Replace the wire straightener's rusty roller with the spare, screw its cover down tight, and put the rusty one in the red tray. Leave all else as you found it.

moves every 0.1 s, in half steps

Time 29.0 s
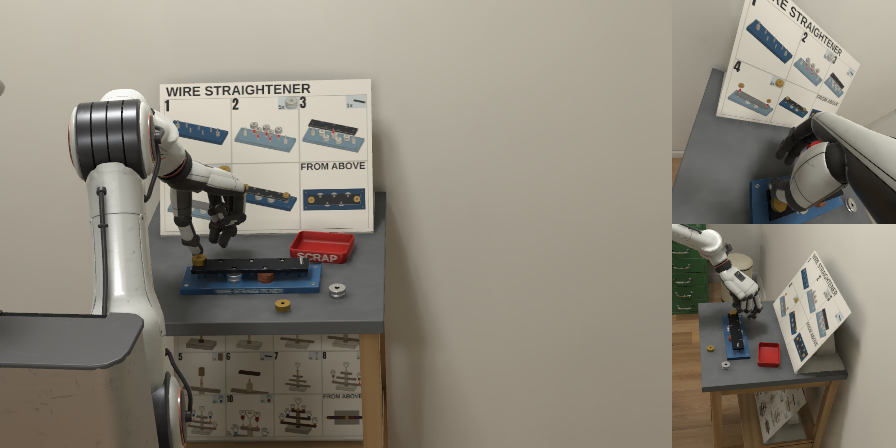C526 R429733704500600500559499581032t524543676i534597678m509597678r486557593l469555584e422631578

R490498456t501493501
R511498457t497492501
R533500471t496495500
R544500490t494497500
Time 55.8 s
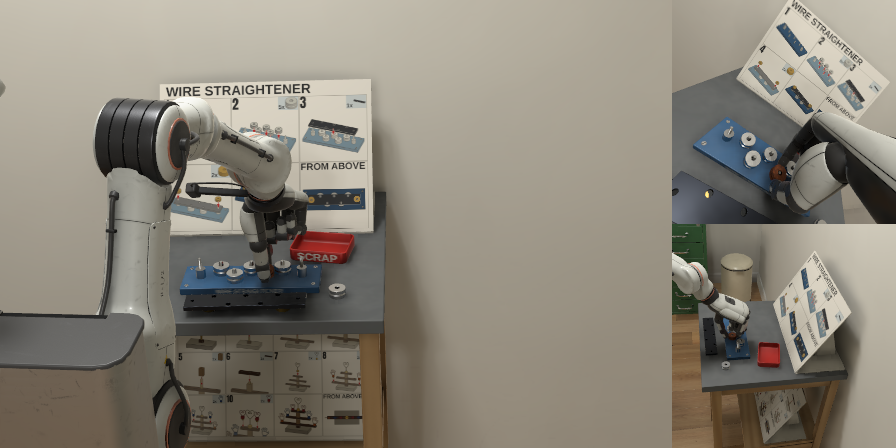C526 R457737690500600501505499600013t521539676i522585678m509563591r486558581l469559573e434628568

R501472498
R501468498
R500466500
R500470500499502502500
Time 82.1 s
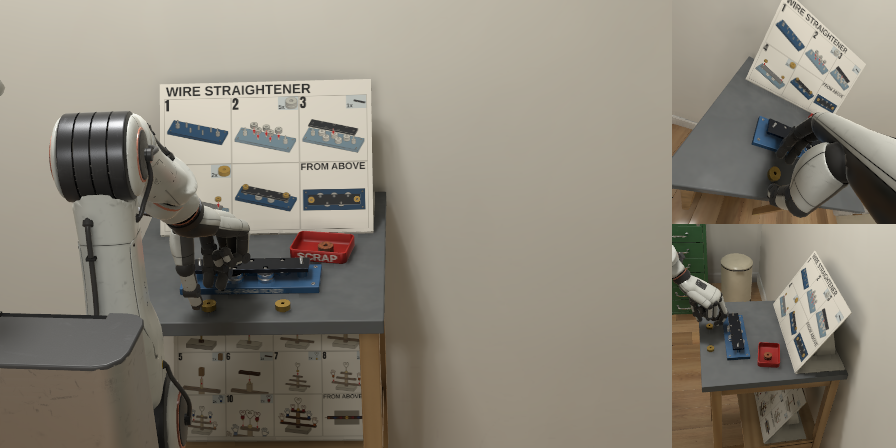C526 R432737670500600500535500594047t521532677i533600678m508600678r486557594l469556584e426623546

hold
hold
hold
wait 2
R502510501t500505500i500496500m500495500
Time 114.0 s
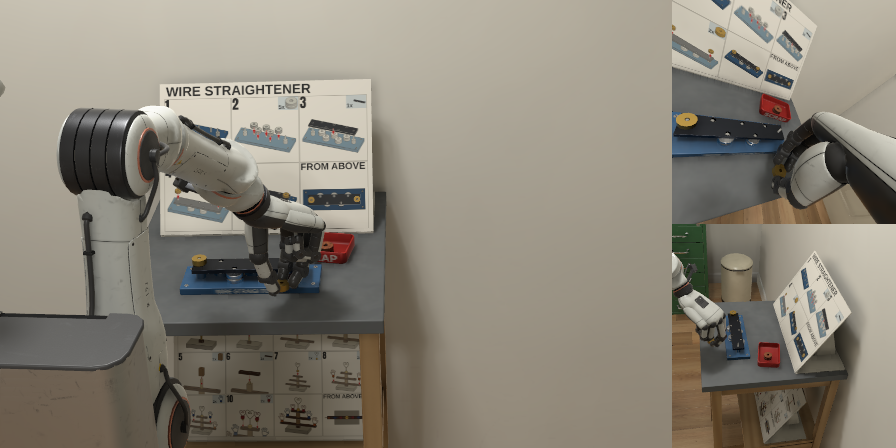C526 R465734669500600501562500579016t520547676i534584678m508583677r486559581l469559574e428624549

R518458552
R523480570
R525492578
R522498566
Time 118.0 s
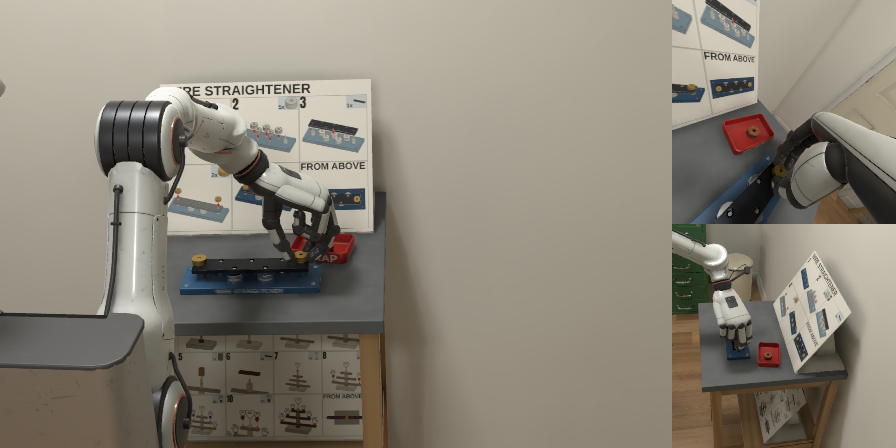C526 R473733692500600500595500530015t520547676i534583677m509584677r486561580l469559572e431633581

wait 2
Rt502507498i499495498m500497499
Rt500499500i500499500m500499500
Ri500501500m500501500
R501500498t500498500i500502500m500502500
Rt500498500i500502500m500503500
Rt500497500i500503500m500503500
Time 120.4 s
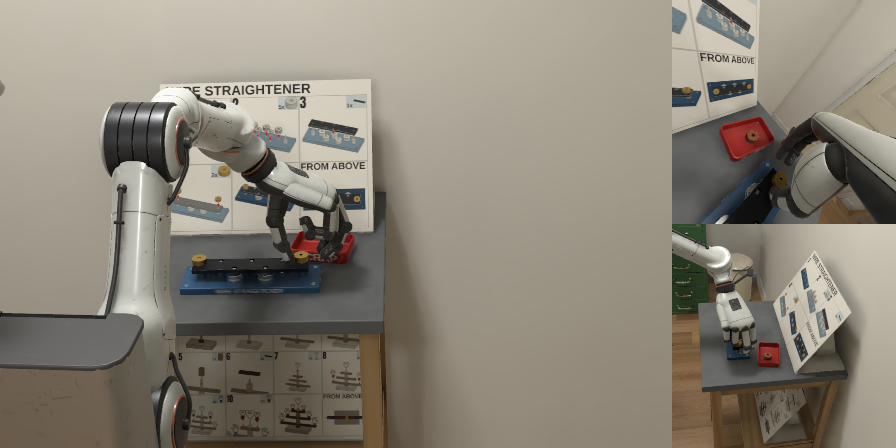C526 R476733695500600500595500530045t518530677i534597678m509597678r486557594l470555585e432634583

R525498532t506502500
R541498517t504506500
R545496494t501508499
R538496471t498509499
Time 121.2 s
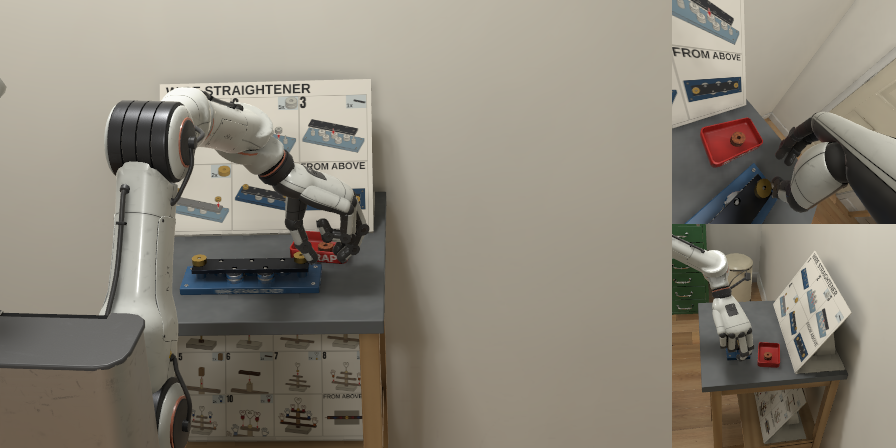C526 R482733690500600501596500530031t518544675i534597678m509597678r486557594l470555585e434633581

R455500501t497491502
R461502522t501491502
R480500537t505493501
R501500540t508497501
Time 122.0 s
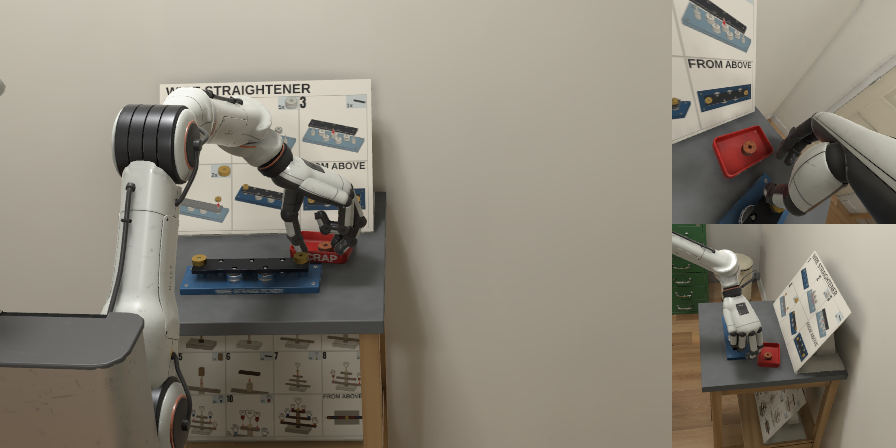C526 R483733698500600500595500530043t531532677i534597678m509597678r486557594l470555585e434637587

R520498456t494508499
R499498451t488505499
R475498460t489498500
R458500476t493494501
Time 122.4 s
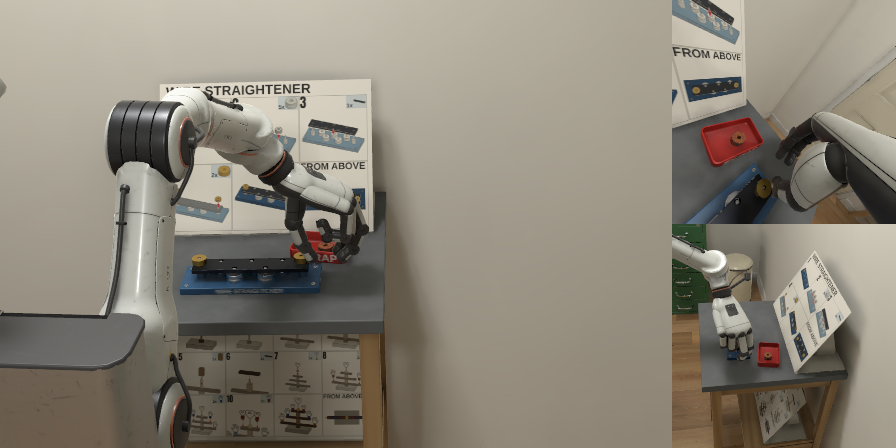C526 R482733690500600501596500530030t519545675i534597678m509597678r486557594l470555585e434633581

R455500501t497491501
R461500522t501490502
R480500537t505491502
R500500542t508497501
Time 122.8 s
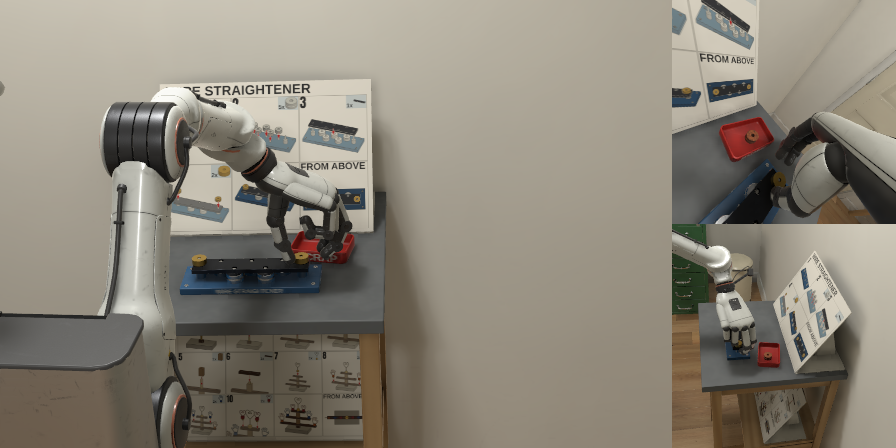C526 R476733695500600500595500530046t516530677i534597678m509597678r486557594l470555585e432634583

R525500532t508502500
R543498516t506505500
R545498492t502507499
R539496474t498508499
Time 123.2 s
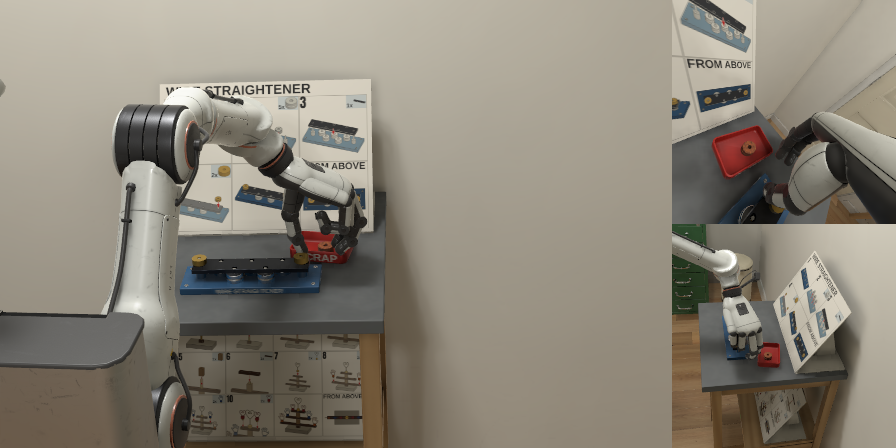C526 R483733698500600500595500530043t531532677i534597678m509597678r486557594l470555585e434637587

R519498458t493507499
R499498451t488504499
R475498460t489498500
R458500476t492494501
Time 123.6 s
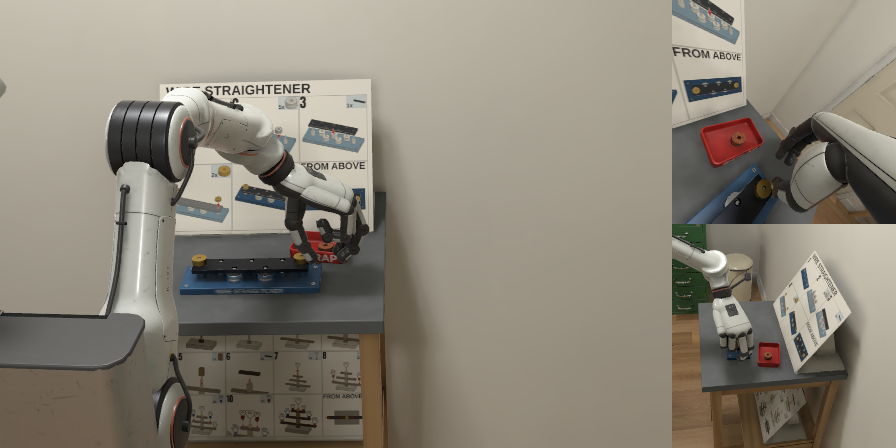C526 R483733691500600501596500530031t521544675i534597678m509597678r486557594l470555585e434633581

R455500501t496492501
R458500518t500491502
R475500517t504493501
Rt507497501
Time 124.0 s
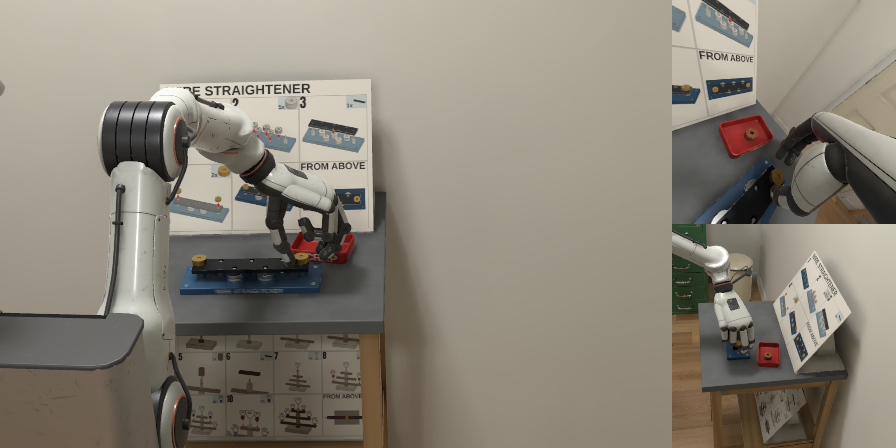C526 R475733693500600500595500530042t517533677i534597678m509597678r486557594l470555585e431633582

Rt505499501
Rt503502500
hold
Rt501503499
R503498508
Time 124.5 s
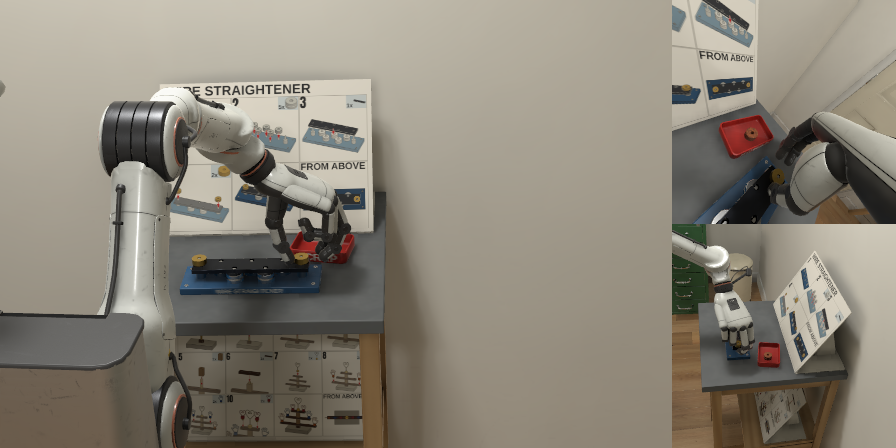C526 R475733693500600500595500530041t521534677i534597678m509597678r486557594l470555585e431633582

R507498528
R520498533t501503500
R537498526t501506499
R544498505t500507499
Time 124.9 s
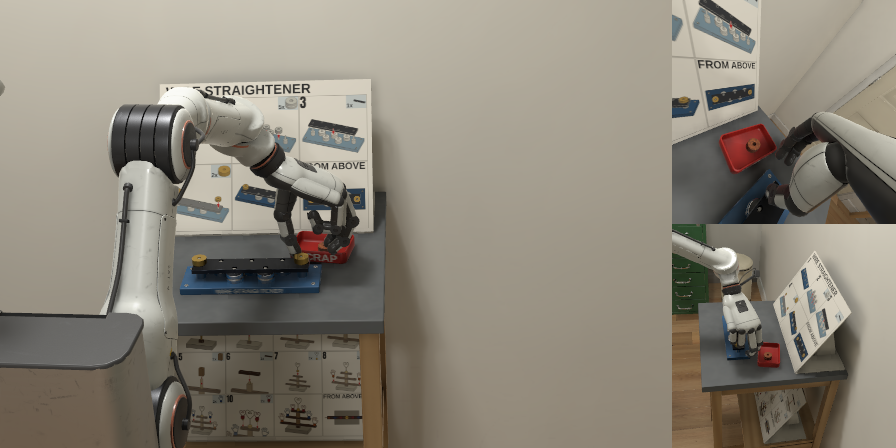C526 R479733699500600500595500530044t524531677i534597678m509597678r486557594l470555585e433637587

R543498485t498508499
R538498480t495506499
R535500492t490505499
R512498512t496500500
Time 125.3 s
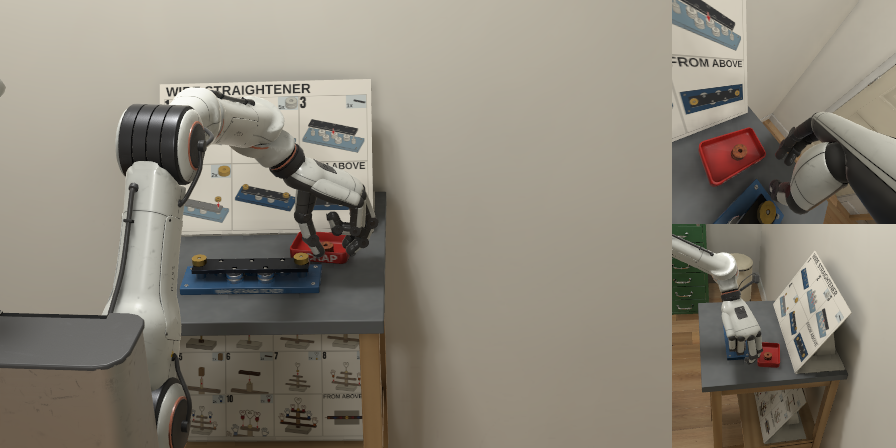C526 R488733697500600500596500530036t520540676i534597678m509597678r486557594l470555585e436636587

R471498533t500497500
R440498525
R428500498
R442500464
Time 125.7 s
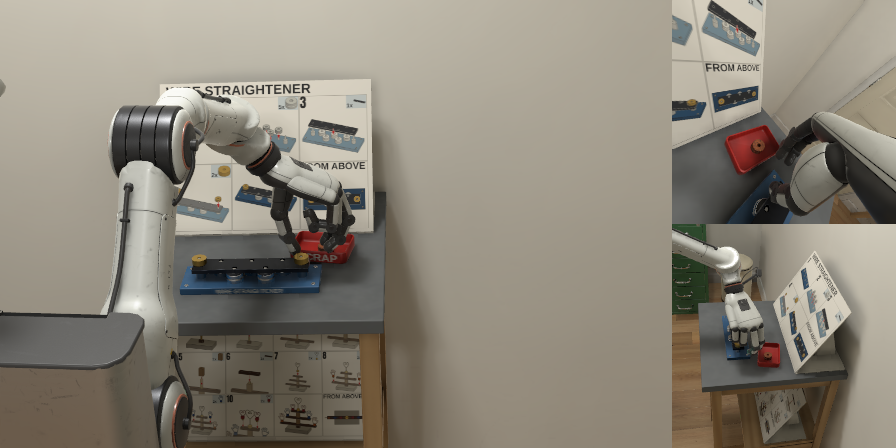C526 R475733700500600500595500530039t521536676i534597678m509597678r486557594l470555585e433637589

R468500441
R489502444
hold
R501500494
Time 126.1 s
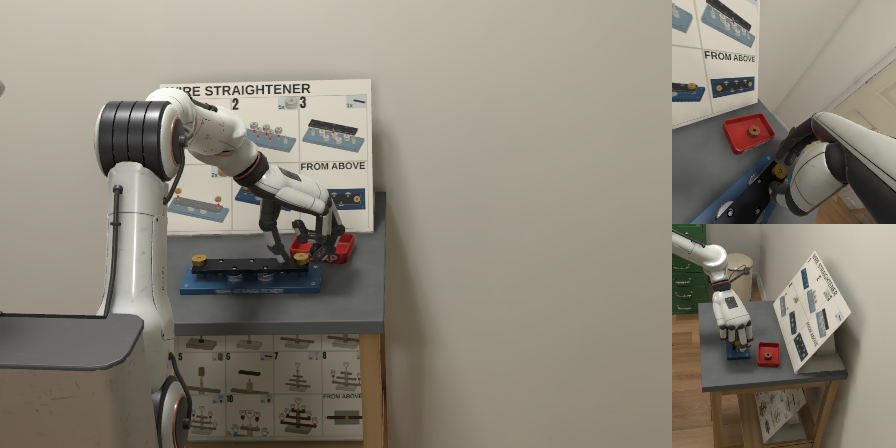C526 R473734692500600501595499530039t521536676i534597678m509597678r486557594l470555585e430633581

R501500498
hold
hold
R501496498t500501500i500498500m500498500
R501494498500498500500t500503500i500496500m500496500
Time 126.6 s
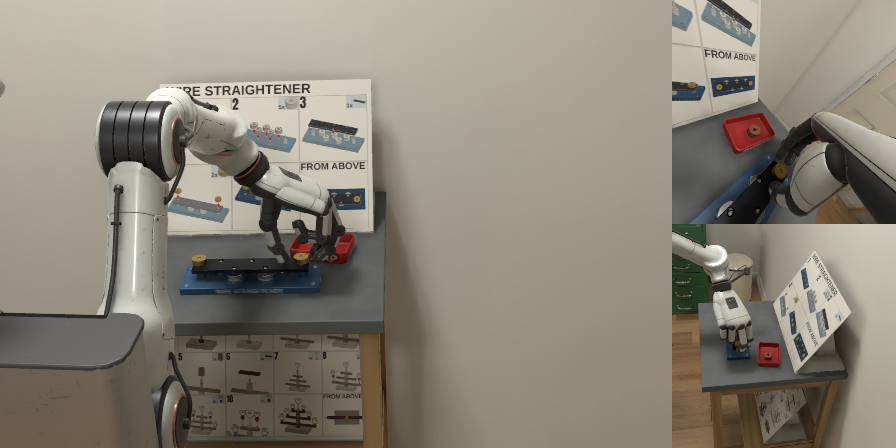C526 R473734692500600500595500530039t521536676i534597678m509597678r486557594l470555585e431633581

R501496498500484500500m500496500
R501498498500464500500t500503500i500496500m500496500
R502498496500444500500i500496500m500496500
R502498496502430501500t500502500i500496500m500496500
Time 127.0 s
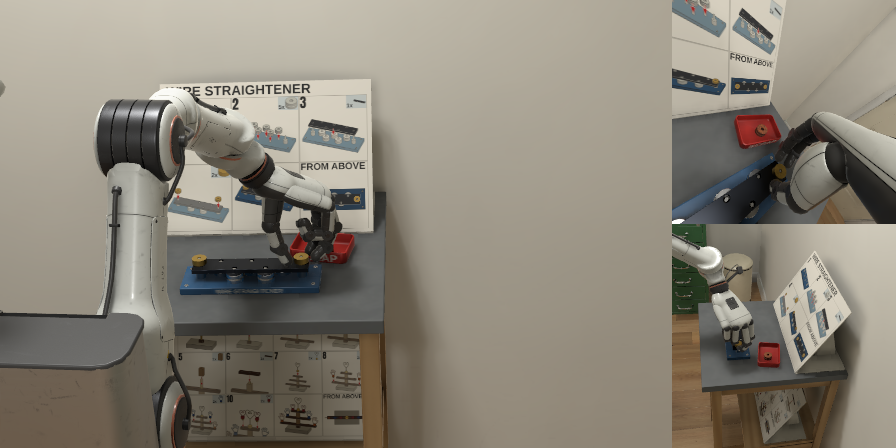C526 R473734692500600499584500554030t521540676i534591678m509591678r486557594l470555585e431631576

R502498496504438502500t500503500i500496500m500496500
R504498497504454502500i500496500m500496500
R501498498502476501500t500503500i500496500m500496500
R501498498502492501500t500503500i500496500m500495500
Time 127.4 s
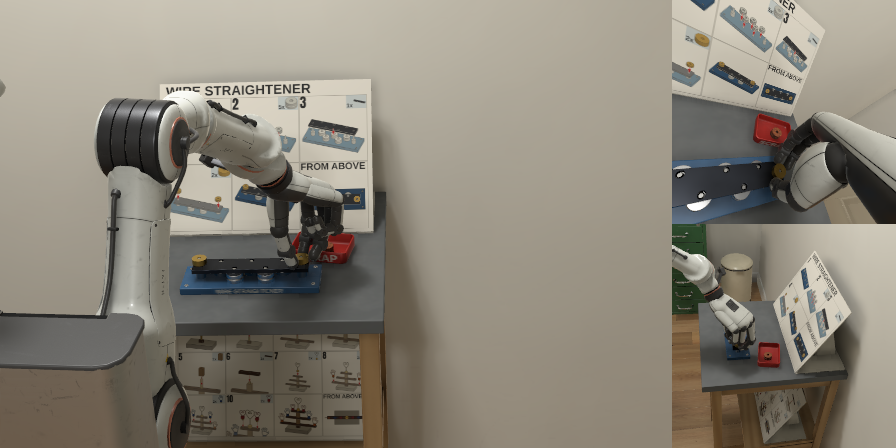C526 R473734692500600500561500579023t521542676i534587678m509587678r486557594l470555585e433629571

Ri500501500m500500501
Rt500500501i500501500m500501500
Rt501511497i499494498m499494497r500500498l500500498
Rt502524492i498486496m499486494r500500496l501500496
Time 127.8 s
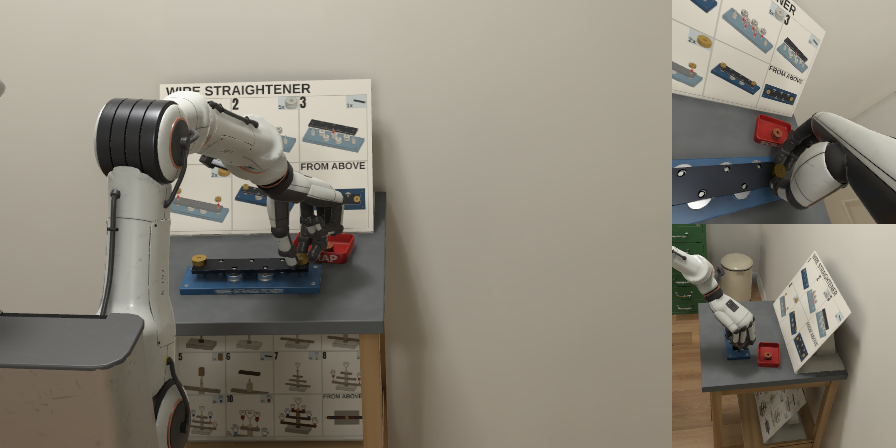C526 R473734692500600500560500580020t521544676i534586678m509586678r486557593l470555584e433629571

Rt504535487i497482494m499482492r500500496
Rt503527490i497486495m500487494r500500496l501501496
R501496498500502500500t502528490i497485495m500487494r500500496l501501496
R500496500500510500500t503532488i497483494m499486494r500501496
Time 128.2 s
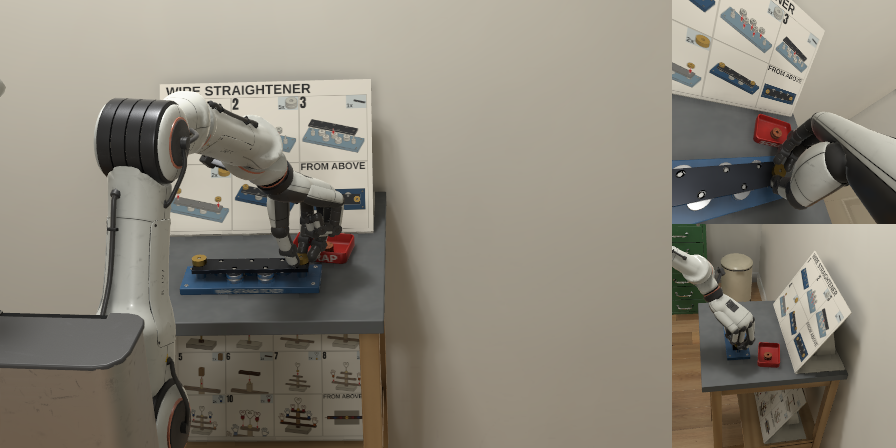C526 R473734692500600500562500579015t522547676i534584678m509583677r486557587l470556578e433629571

R498496499500520500500t503533487i497482493m499485493r500501496l500501497
R498498499500534500500r500501496l500501497
R498498499500544500500r499501496l500501497
R500498500498548499500r499501496l500501497
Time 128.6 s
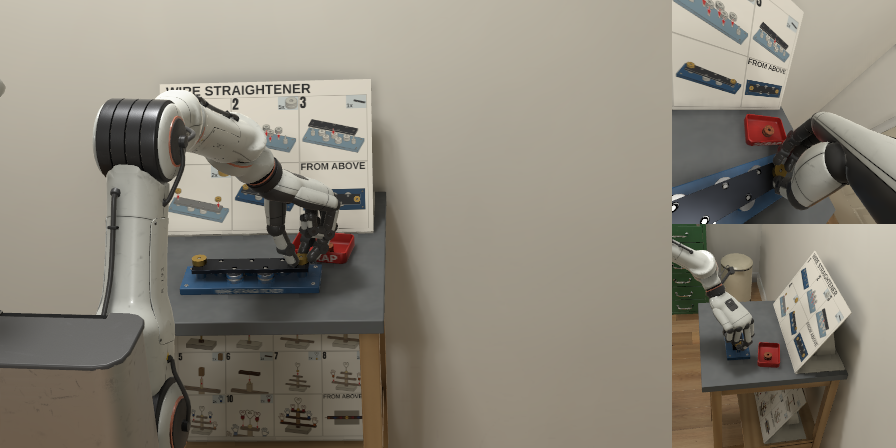C526 R473734692499600501581500559013t518548675i534582677m508583677r486558582l470558575e432629573

R500498500498548499500
R501498498498548499500t508533487i496484494r500502498l500501498
R501498498498548499500
R501498498498550499500
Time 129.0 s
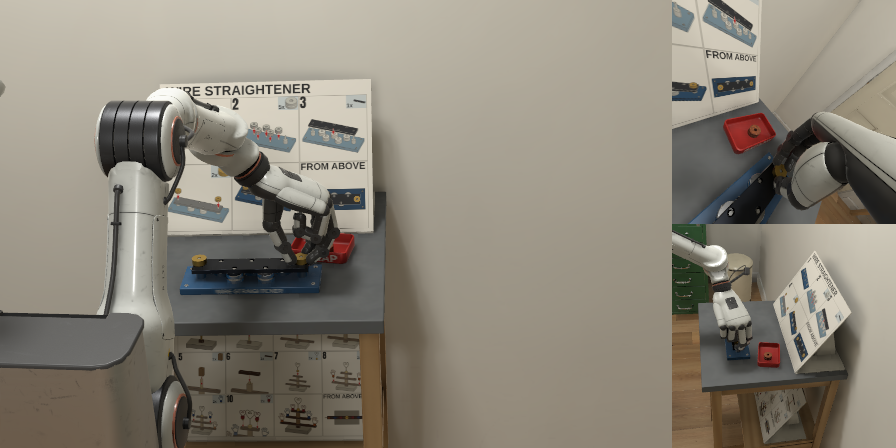C526 R473734692500600501595500531013t517548675i534582677m509583677r486560580l469559572e431633581

R501498498498550499500t511533487m499484492r499502499l500501500
R501498498498548499500t511529490i496486495m499485494
R501498498499548502500t512526491i497488495m500487494
R501498498499550502500t513529489i496486494m500485493
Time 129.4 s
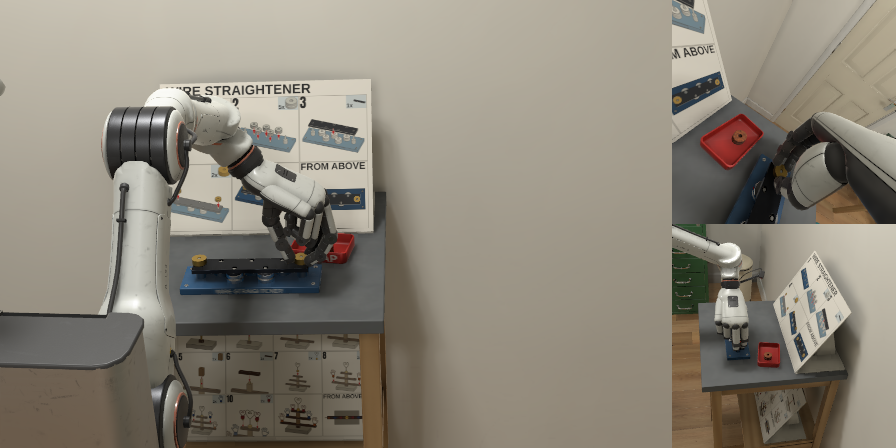C526 R473734692500600501600500494013t516548675i534581677m508584678r485561579l468560572e430638591

R501500498497546501500t513533488i496485494m499482492
R501498498500484500500t514533487
hold
hold
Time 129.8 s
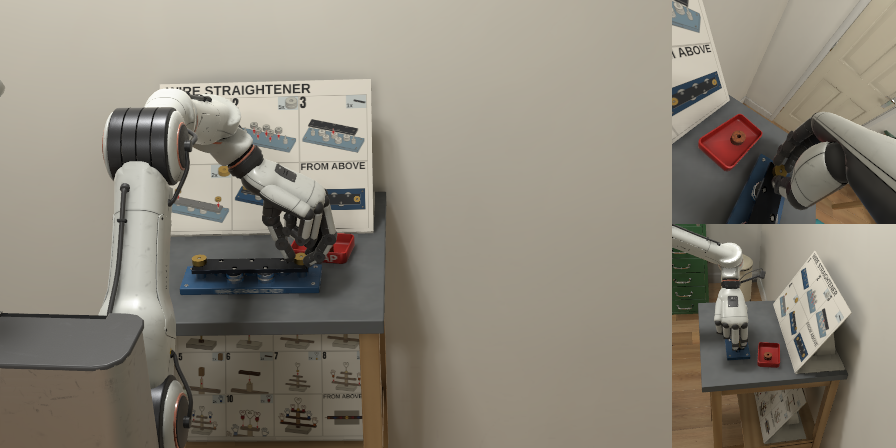C526 R473734692500600501600500491013t519547675i533582677m507582677r485561579l468560572e430639591

hold
hold
R501498498500514500500i497483493m501484492
R501498498500526500500
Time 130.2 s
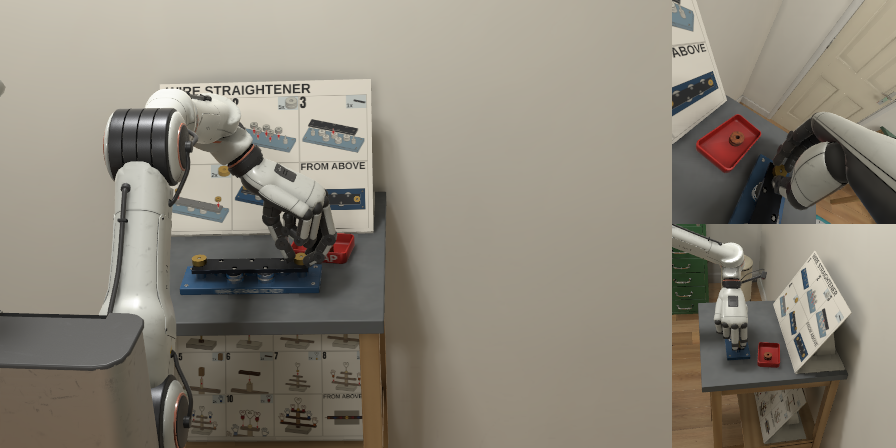C526 R473734692500600501599500485013t519547675i534582677m508583678r485561579l468560572e430640592

R501498498500540500500
R500500500500550500500
R500500500500544500500
R501500498500532500500t515533488m498480491
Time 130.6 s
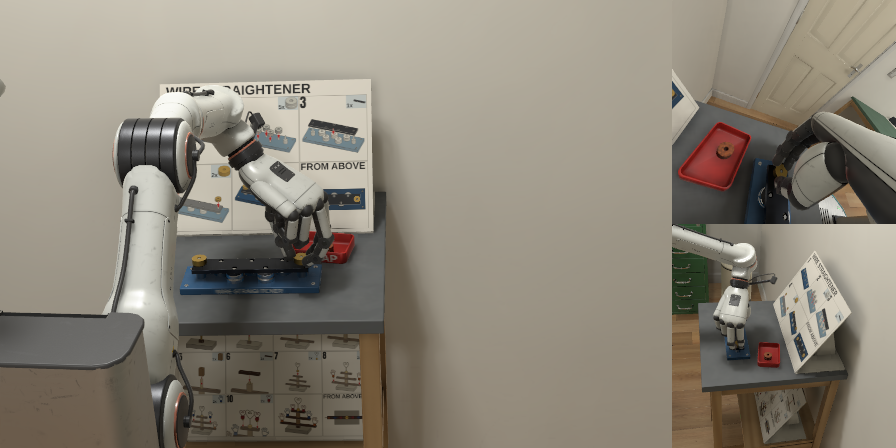C526 R473734693501600502590500456013t515548675i535581677m510586678r485561579l468560572e431646600

R501500498500518500500t517532488
R499498497500492500500t519533487m498479490
hold
hold
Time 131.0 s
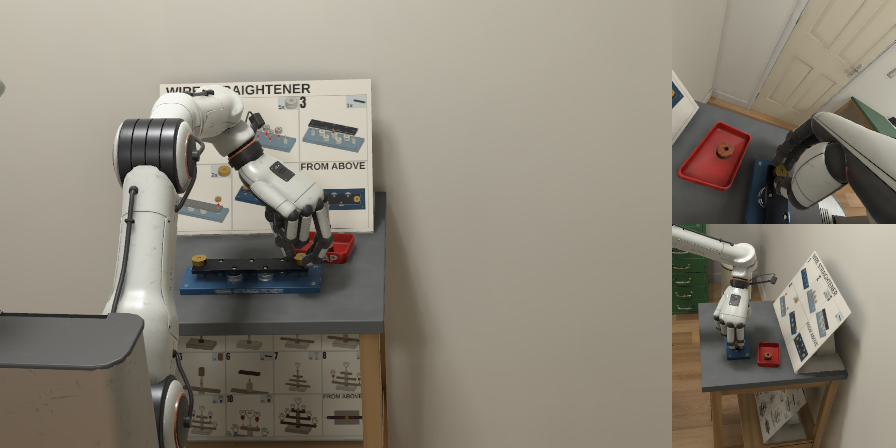C526 R473734693501600501591500459013t516548675i535580677m509585678r485561579l468560572e431646601

hold
Rt519533487
Rt511519494i497491497m499488495
R501498498500502500500t501502500i500499500m500499500
Rt500499500i500501500m500501500
Rt500499500i500501500m500501500
Rt501498499i500502499m500501499
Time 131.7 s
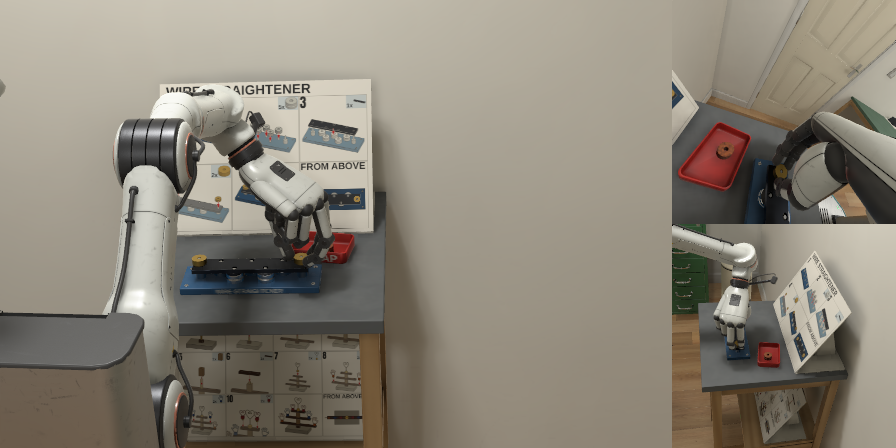C526 R473733693501600501591500458018t515546675i535583677m509587679r485561579l468560572e431647601

Rt501498500i500502500m500502500
R499492497500498500500t503492501i500510500m500508500r500499502l500499502
R499476497500490500500t504487501i499518500m500513500r500500505l501497506
R499456493502476496500t504484501i498521500m500516499r500498506l502495506
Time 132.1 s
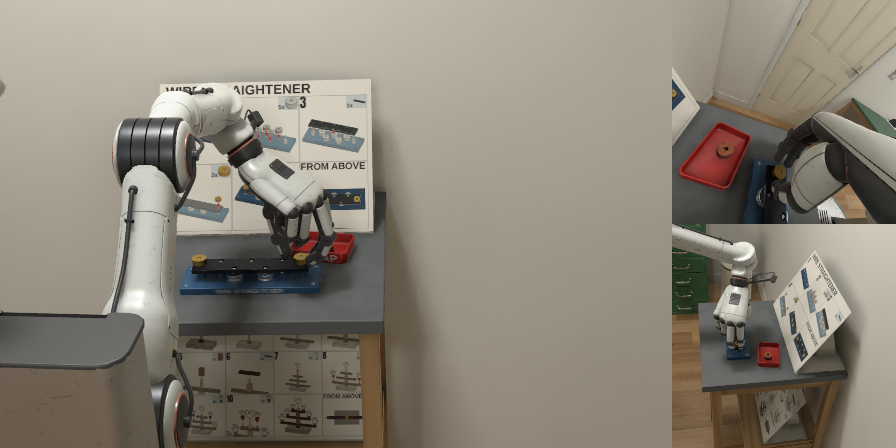C526 R472731693501600501592500461035t518538676i535593677m509595678r485561582l468558575e431645600

R494436480501462487500t503483501i498518501m500516500r500497510l501499505
R487428461500454476500t502483500i499516501m500516500l500500504
R480440444502454463500t501483500i500516500m500517500r500499506l500501504
R477454432503456455500t500482500i500517500m500517500r500500503
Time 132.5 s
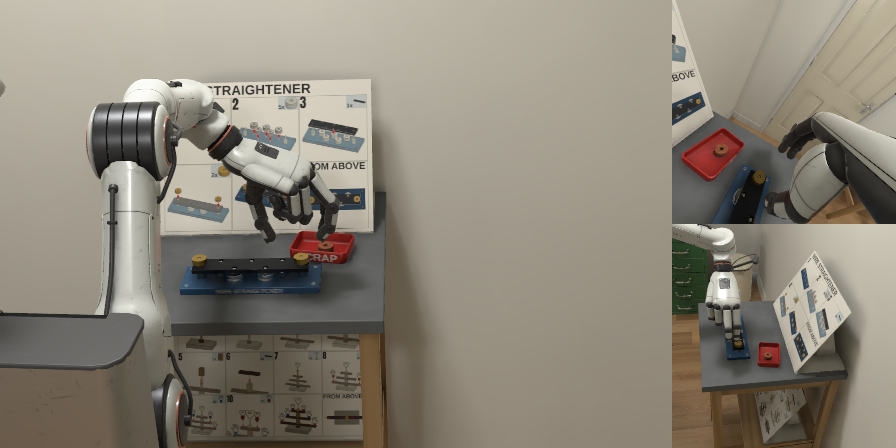C526 R471719687513599503598487488073t521519677i534614678m509614678r486558591l469557581e426633581

R476458425503456451500t500484500i500516500m500516500l501500502
R477462425502458453500i500510500
R481470436503464461500l501499501
R486478449503474470500l501499501
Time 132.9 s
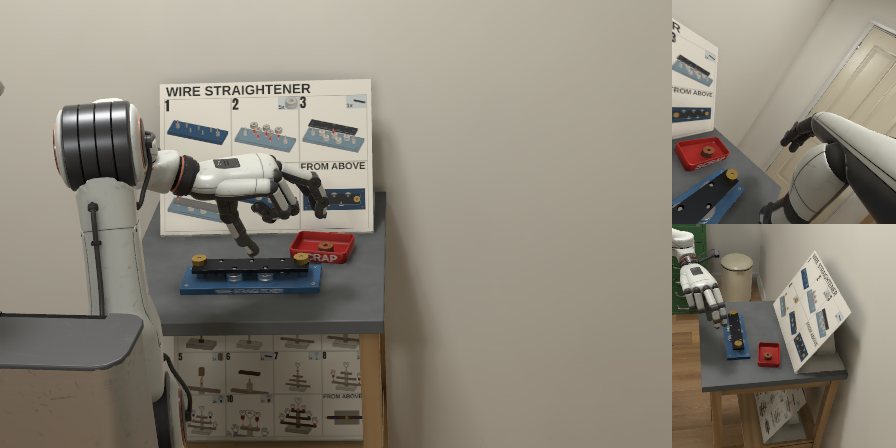C526 R467709671546587517584451522109t521501677i534632678m509632678r486558593l469556583e424624556

R494486466500484480500l501499501
R496492480500490487500
R500494491499496493500
R501496494
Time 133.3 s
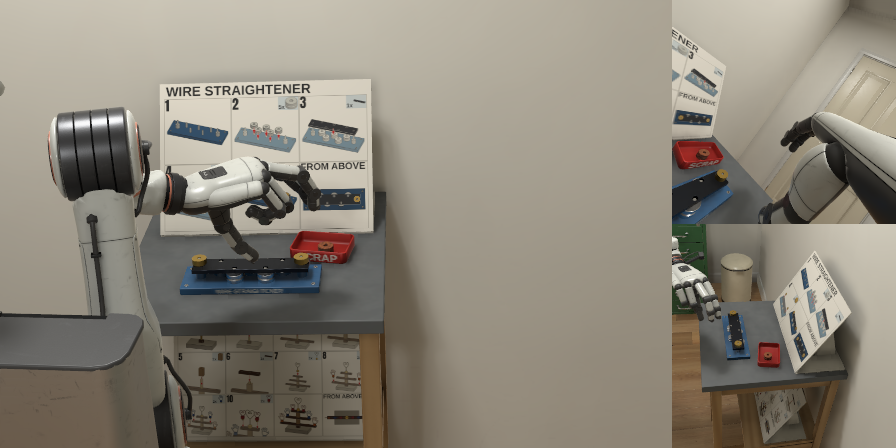C526 R466707666554581522576441529110t521501676i534632678m509632678r486558594l470555584e424624549

R502500496500500500500
hold
hold
hold
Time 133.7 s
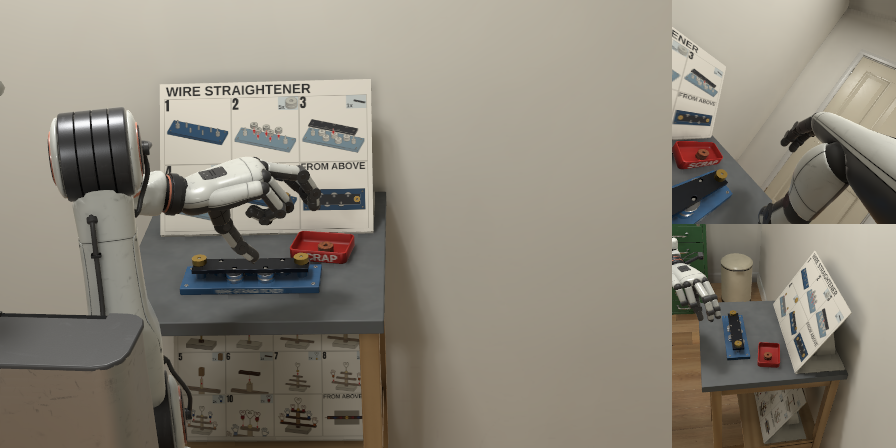C526 R466707666554581522575441529110t521501676i534632678m509632678r486558594l470555584e424623549

hold
hold
hold
hold
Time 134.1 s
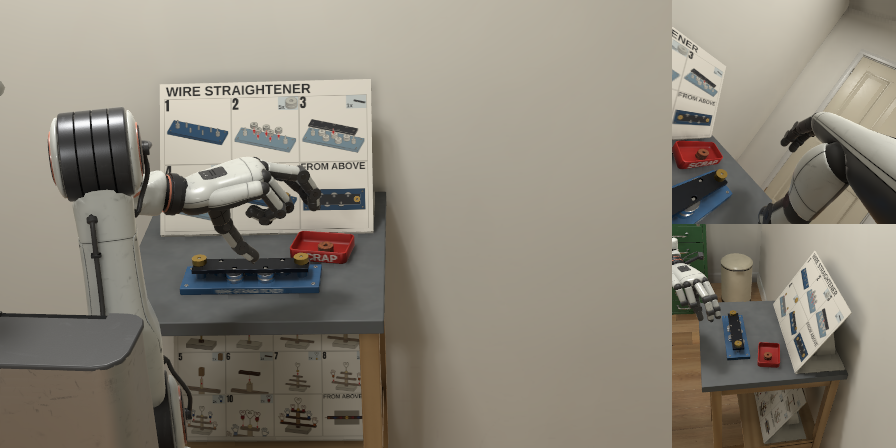C526 R466707666554581522576441529110t521501676i534632678m509632678r486558594l470555584e424623549

hold
hold
hold
hold
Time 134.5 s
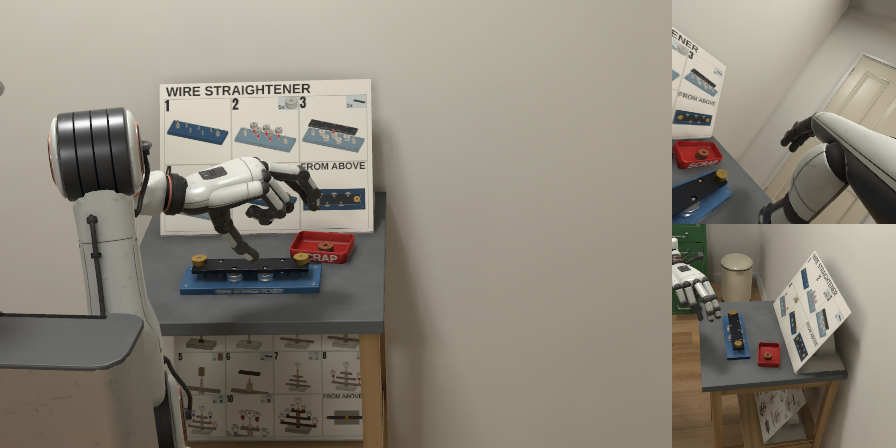C526 R466707666554581522576441529110t521501676i534632678m509632678r486558594l470555584e424623549

done
